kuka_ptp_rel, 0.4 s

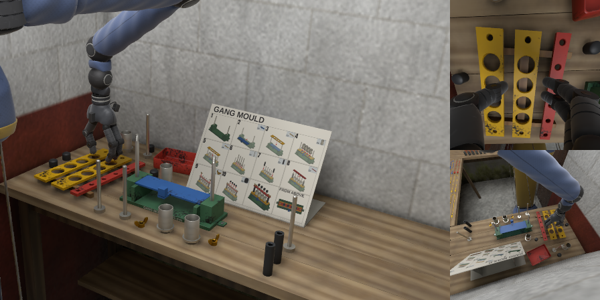R joints 91 5 -124 96 -55 -2 -91, 668 104 78, 1 1 -100, 2 -100 -1, 66, tips 0 -45 177, 15 43 178, -15 44 178. Torso joints 880. Base. Camera -565 -1238 860, 76 52 -39, 58 -81 6

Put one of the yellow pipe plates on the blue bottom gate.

PTP_REL {A1 -1.45, A2 -0.71, A3 -0.68, A4 -1.62, A5 0.26, A6 -0.45, A7 -0.24}
GRIP(57.5)
SET_thumb({thumb_x 0.0, thumb_y 3.5, thumb_z -0.6})
SET_index({index_x 0.0, index_y -3.2, index_z -0.3})
SET_middle({middle_x 0.0, middle_y -3.4, middle_z 0.2})
